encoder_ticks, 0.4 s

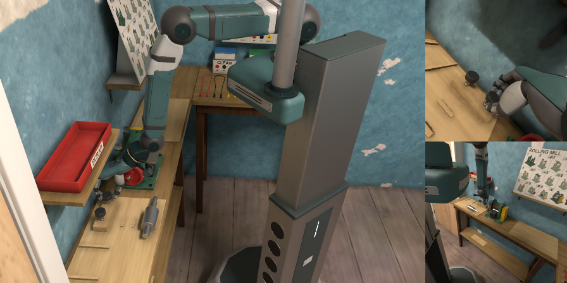R joints -69 81 90 -41 6, 252 561 66, 2 24 -97, 43 88 22, 25, tips 15 26 124, 24 65 125, 6 65 125. Torso joints 936. Base. Camera -623 808 890, 65 -49 -58, -59 -81 2
1260,2968,3071,1584,2122,25,15,26,124,24,65,125,6,65,125,936,0,0,2048

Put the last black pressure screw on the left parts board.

1260,2971,3069,1584,2122,32,15,21,124,24,70,125,7,70,125,935,0,0,2048
